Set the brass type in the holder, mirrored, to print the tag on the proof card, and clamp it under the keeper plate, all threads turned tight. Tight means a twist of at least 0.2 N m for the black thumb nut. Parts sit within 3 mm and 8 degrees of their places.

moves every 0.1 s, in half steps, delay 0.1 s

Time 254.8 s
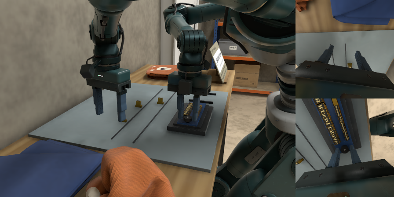C520 R528577422500600500594500465031e526510496 L474568407500600500418500558068e495485341

R500500500500400500491
R500500500500476500500
R500500500500558500500
R500500500500604500500e505526507
R500500500500614500500
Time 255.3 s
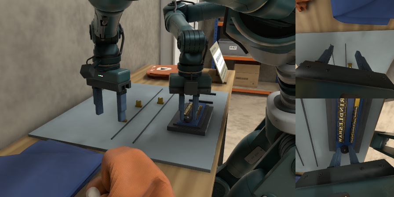C520 R528577422500600501599500486024e525508495 L474568407500600500418500558068e495485341

R500500500500616500500
R500500500500606500507
R500500500500476500500
hold
hold
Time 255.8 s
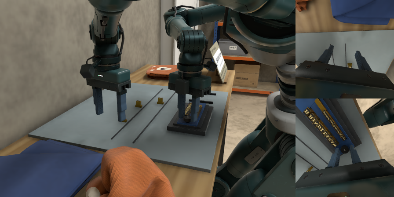C520 R528577422500600501582501443031e526513496 L474568407500600500418500558068e495485341

hold
hold
hold
R500500500497494499500
R500500500497460499500
R500500500500424500500
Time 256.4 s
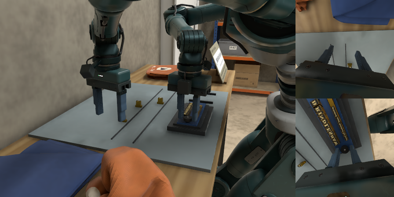C520 R528577422500600500588500452031e526511496 L474568407500600500418500558068e495485341

R500500500501402502500
R500500500500404500487
R500500500500438500500
R500500500500476500500
hold
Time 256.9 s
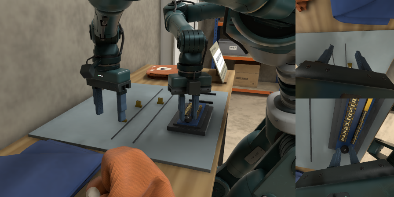C520 R528577422500600500598500518024e525508496 L474568407500600500418500558068e495485341

R500500500500508500500
R500500500500544500492
R500500500500582500500
R500500500500594500500
R500500500500580500500
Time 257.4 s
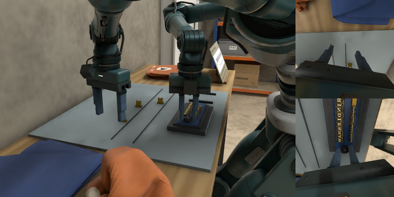C520 R528577422500600500598500482024e525509496 L474568407500600500418500558068e495485341

R500500500500550500490
R500500500500522500490
R500500500499506498490
hold
hold
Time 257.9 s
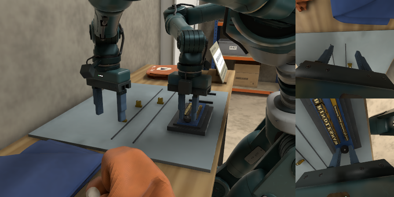C520 R528577422500600500589500454025e526511496 L474568407500600500418500558068e495485341

R500500500500500500500
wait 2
R500500500500526500500
R500500500500550500500
R500500500500556500500
R500500500500546500500
R500500500500526500500
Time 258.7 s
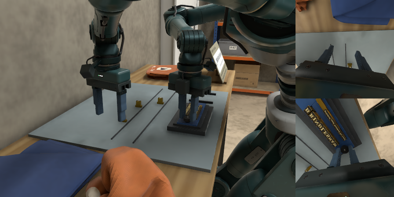C520 R528577422500600500573500432024e526512496 L474568407500600500418500558068e495485341

R500500500500510500504
hold
hold
hold
hold
R500500500500502500510
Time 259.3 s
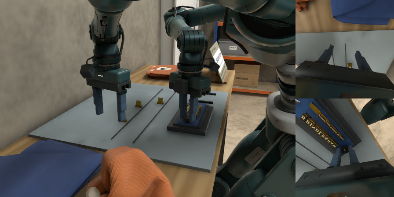C520 R528577422500600500565500424023e526513496 L474568407500600500418500558068e495485341

R500500500500502500507
hold
hold
R500500500500478500500
R500500500500442500500
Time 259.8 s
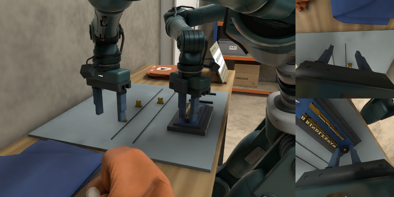C520 R528577422500600500565500424030e526513496 L474568407500600500418500558068e495485341

R500500500500414500500
R500500500500404500500
R500500500500402500500
R500500500500402500500
R500500500500424500488
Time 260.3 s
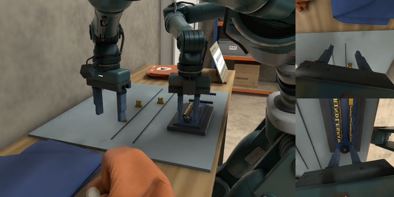C520 R528577422500600500600500492030e525509496 L474568407500600500418500558068e495485341

R500500500500462500500
hold
R500498500500498500500
R500498500500512500500
R500498500500538500491
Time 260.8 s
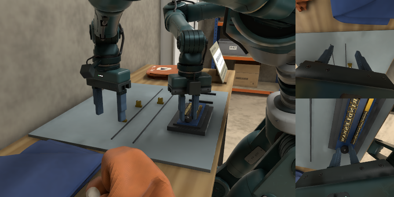C520 R528577422500600500598500517025e525507495 L474568407500600500418500558068e495485341

R500498500500552500500
R500500500500552500500
R500500500500538500500
R500500500500520500504
hold
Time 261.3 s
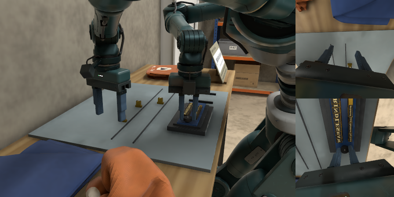C520 R528577422500600500598500482024e525509496 L474568407500600500418500558068e495485341

hold
hold
hold
R500500500500502500510
R500500500500502500507
hold
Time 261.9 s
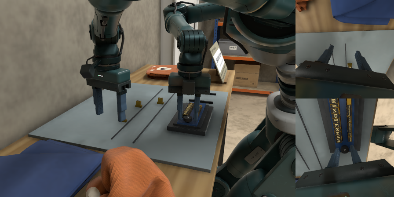C520 R528577422500600500598500480034e525509496 L474568407500600500418500558068e495485341

hold
R498488505 L497500493
R494470513 L492500479
R478464538500502500500 L485500461
R453474575500504500500 L480500446
